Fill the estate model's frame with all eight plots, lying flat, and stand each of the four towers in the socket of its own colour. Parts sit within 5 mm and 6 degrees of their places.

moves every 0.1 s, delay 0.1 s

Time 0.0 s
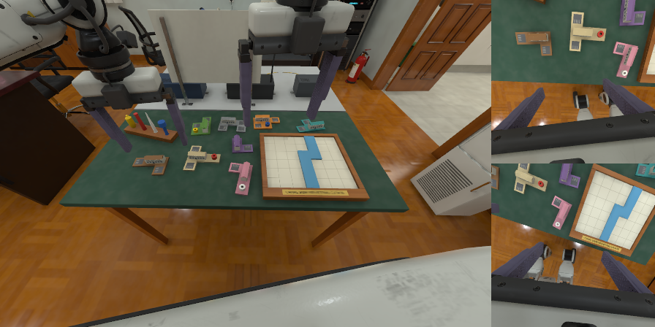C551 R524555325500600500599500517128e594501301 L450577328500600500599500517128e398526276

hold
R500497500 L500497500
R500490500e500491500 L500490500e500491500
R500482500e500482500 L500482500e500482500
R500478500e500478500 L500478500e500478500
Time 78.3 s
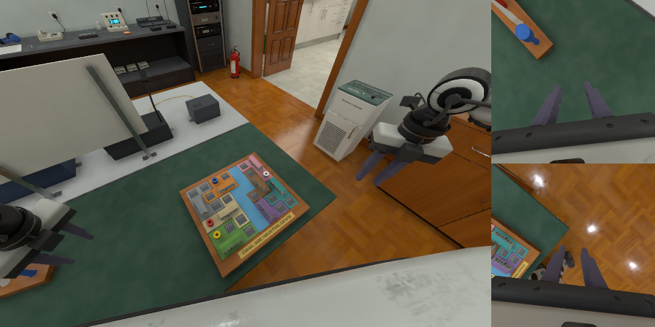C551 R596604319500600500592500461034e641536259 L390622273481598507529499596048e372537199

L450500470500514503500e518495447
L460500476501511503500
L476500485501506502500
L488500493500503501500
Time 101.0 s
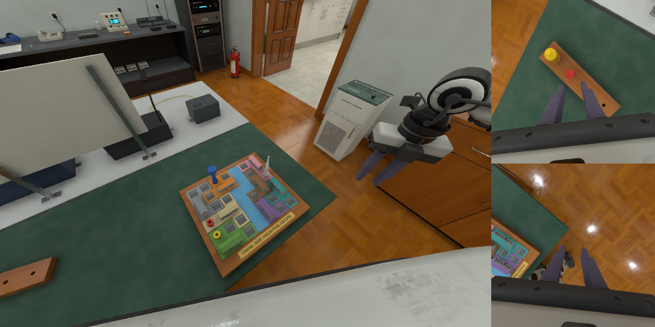C551 R596604319500600500592500461034e641536260 L339625253477597507531500595034e380537181

L496502502500500501500
L491504503
L487506504
L486507505
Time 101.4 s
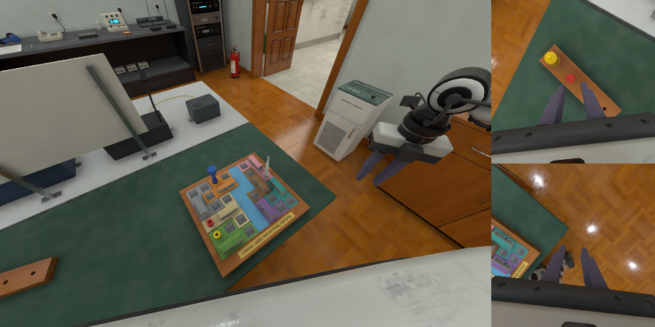C551 R596604319500600500592500461034e641536260 L336627254477597507531500595034e379537183

L488506504
L490504503500500500466
L494502502
L497501501
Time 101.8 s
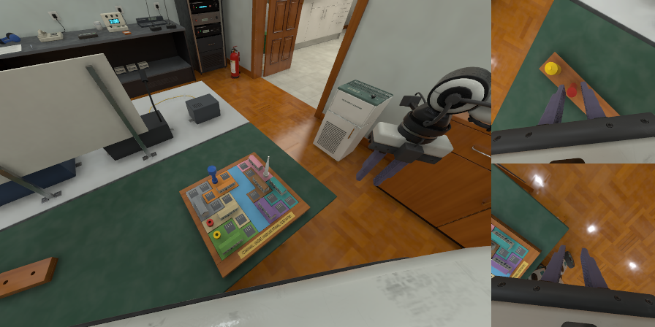C551 R596604319500600500592500461034e641536260 L332629255477597507530500595026e377538186

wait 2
L500500501
hold
L500500500
hold
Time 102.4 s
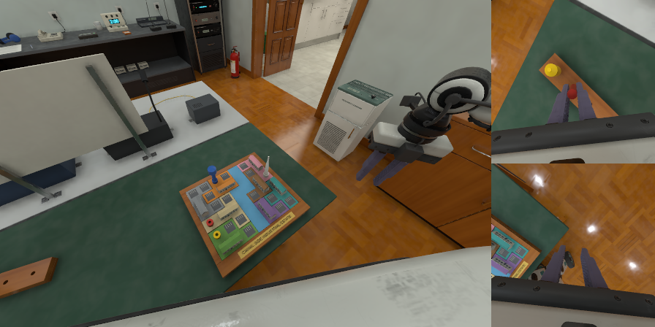C551 R596604319500600500592500461034e641536260 L331629255477597507530500595015e377538187

hold
L500495500
L500489500
L501478500
L503469501e505501491
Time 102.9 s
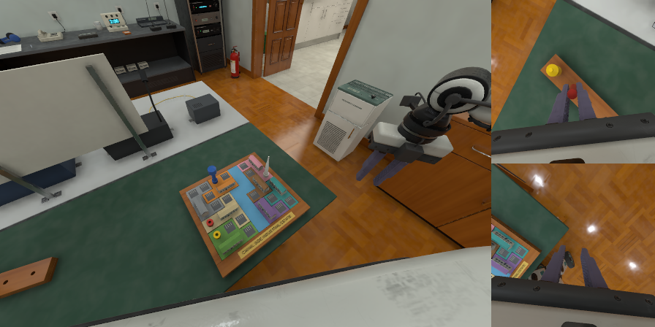C551 R596604319500600500592500461034e641536260 L331624255477597507531500595015e378537185

L512473503e504503492
L524483507
L539493513
L552498516500501500500
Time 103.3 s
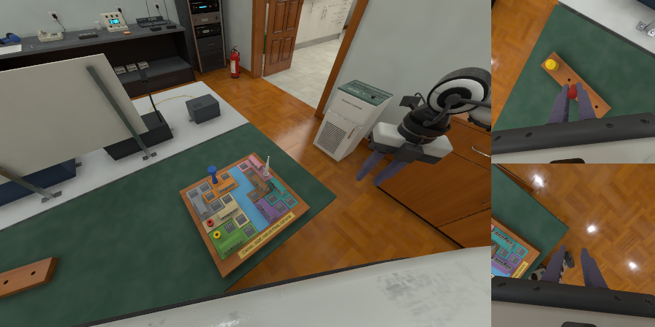C551 R596604319500600500592500461034e641536260 L342615259476597507530500595015e379538183

L559500518e496500506
L561500518e493502512
L560501518500501499500e491502519
L560501519e490501527
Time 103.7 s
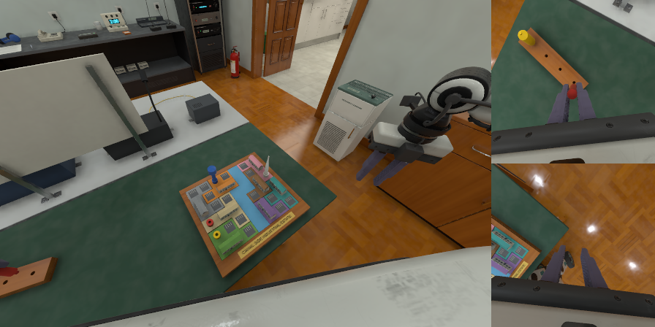C551 R596604319500600500592500461034e641536260 L368615267476597508532500595015e376537188

L561500518e488501536
L561500518e487502544
L560501518500501499500
L560501518
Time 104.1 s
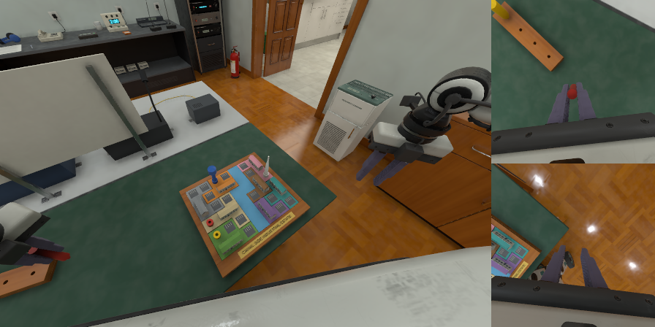C551 R596604319500600500592500461034e641536260 L399615276476597508533500594015e371538207

L560500518
L561500518e506501577
L561500519
L560500519500501499500
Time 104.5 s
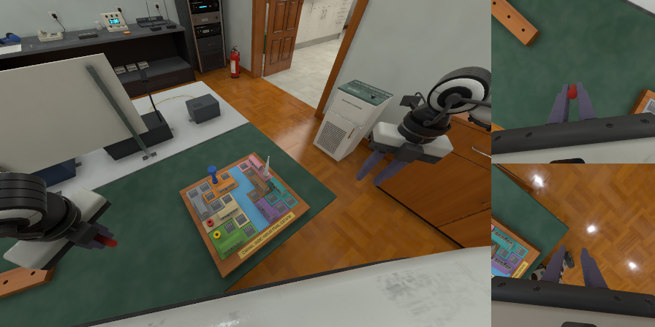C551 R596604319500600500592500461034e641536260 L422615283476597508533500594015e374540241

L560501518
L561500518500501499500
L561500518e547504561
L561500518e553501554
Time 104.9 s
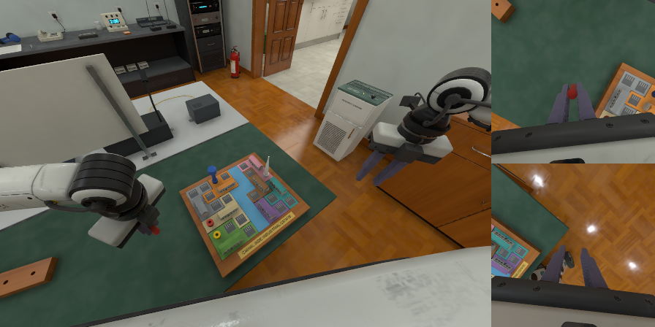C551 R596604319500600500592500461034e641536260 L452616292476597508534501594015e392543271

L560500518500501499500e555503545
L556501517e551506534
L544504514
L531507510501501499500
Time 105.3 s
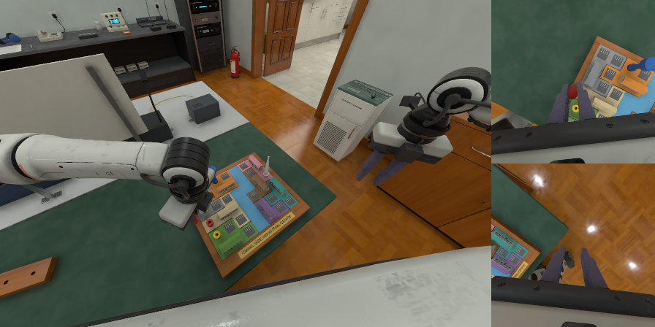C551 R596604319500600500592500461034e641536260 L473617298476597507534501594015e414545288

L516511505
L505512502
L501508500
hold
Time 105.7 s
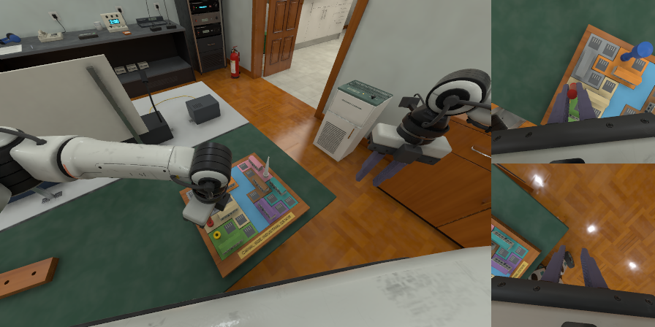C551 R596604319500600500592500461034e641536260 L477621299477597508535501594015e418547289

L500500500
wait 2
L500502500
L500504500
L500506500
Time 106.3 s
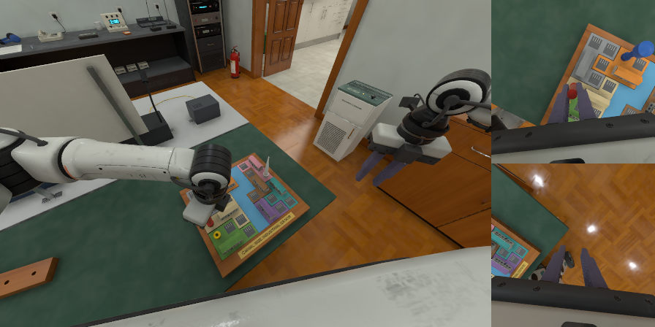C551 R596604319500600500592500461034e641536260 L477622299477597508535501594015e418548289

L500506500
L500505500
L500505500
L500506500
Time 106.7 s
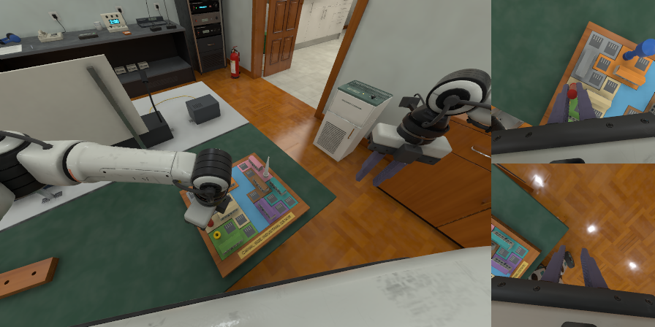C551 R596604319500600500592500461034e641536260 L477624299477597508535501594015e418549289

L500506500
hold
hold
L500501500500500500510
hold
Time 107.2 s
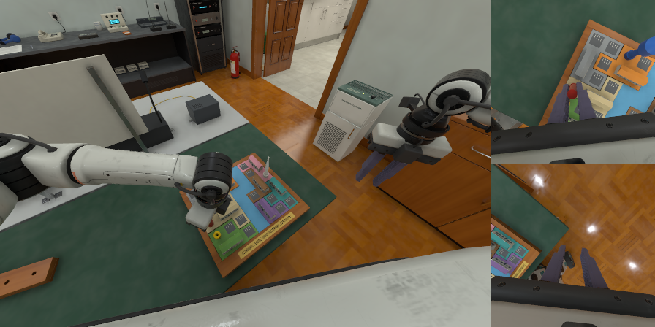C551 R596604319500600500592500461034e641536260 L477626299477597508535500594015e419550289

hold
hold
hold
hold
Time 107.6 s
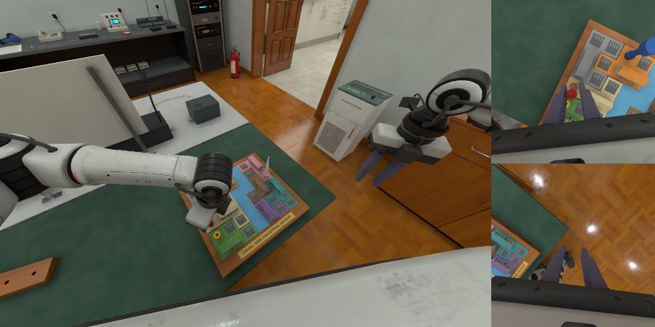C551 R596604319500600500592500461034e641536260 L477626299477597508535501594025e419550289

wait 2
L500499500
L500494500
L500487500
L500475500
L499465500e497475502
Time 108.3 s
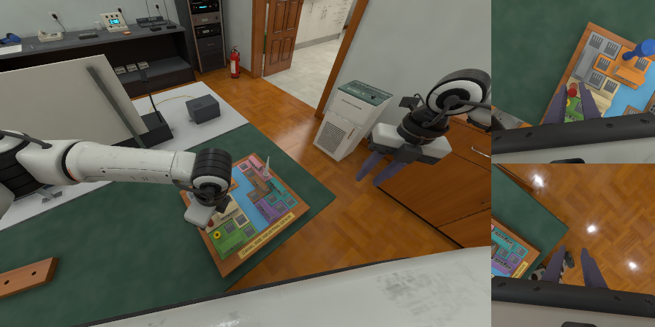C551 R596604319500600500592500461034e641536260 L477620299477597508535500594025e418547289

L498467499e498468502
L494475498e494476499
L480486496e481487491
L465496493500501500518e467496483
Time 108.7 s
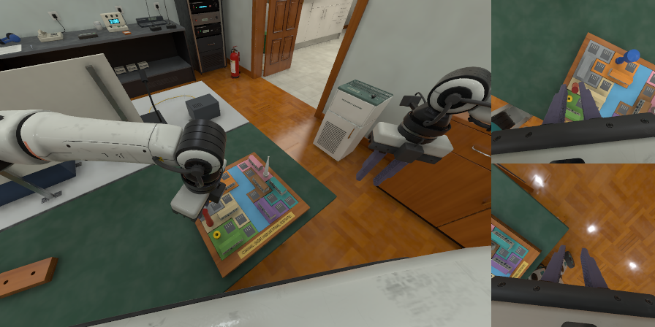C551 R596604319500600500592500461034e641536260 L471608298477597509535500594025e414536288

L452500489e454500472
L444500486500502500500e448498462
L441500484
L440500484499501501500
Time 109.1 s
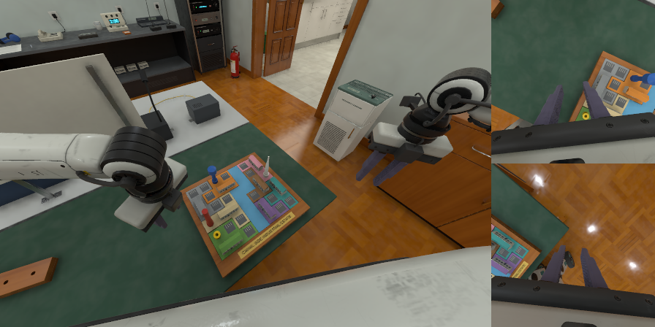C551 R596604319500600500592500461034e641536259 L450608292478597510537499593043e391536271

L440501484499501501500
L441500483500502501500
L441500482500502501500
L441500482
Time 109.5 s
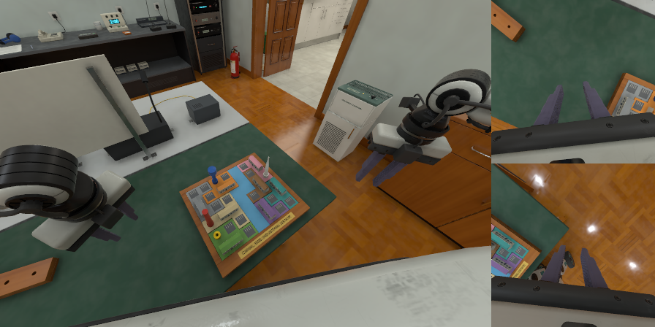C551 R596605319500600500592500461034e641536260 L423609285478597510540500592043e373537240

L441500481499501501500
L442500480499502501500
L442500480
L441500479500501501500e511506435
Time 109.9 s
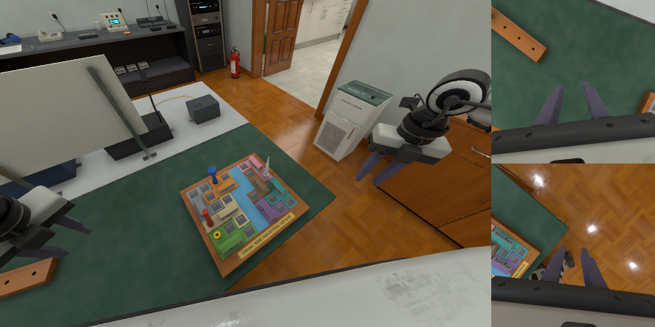C551 R596604319500600500592500461034e641536260 L394608275478597510542500591043e371538207

L442500479500502501500e514508441
L443499478e516508452
L443499478500502501500
L443501477
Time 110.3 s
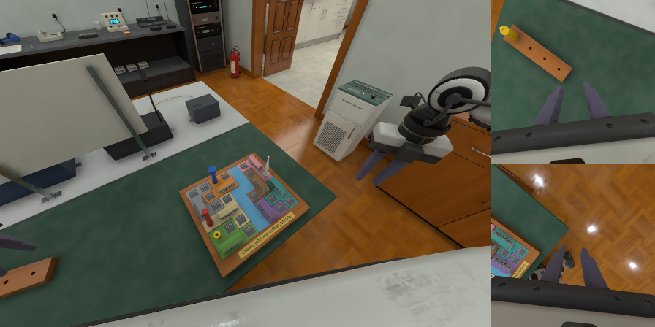C551 R596604319500600500592500461034e641536260 L368608265479597511545500589043e378540184

L443505476500501501500e513502476
L444510476500502501500e510504484
L444521475e507502489
L445531475500502501500e503501496
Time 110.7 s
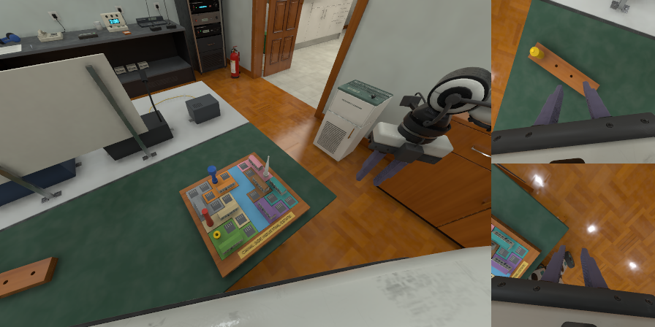C551 R596604319500600500592500461034e641536260 L343615254479597511547500589043e382541176

L448535476e499502502
L455533480500501501500e497501505
L470524486e497501505
L485513493
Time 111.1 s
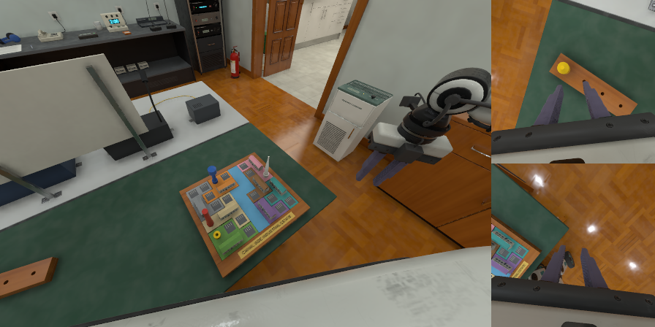C551 R596604319500600500592500461034e642536260 L327627246479597512548500588043e382542178

L495505499
L499501501
hold
hold
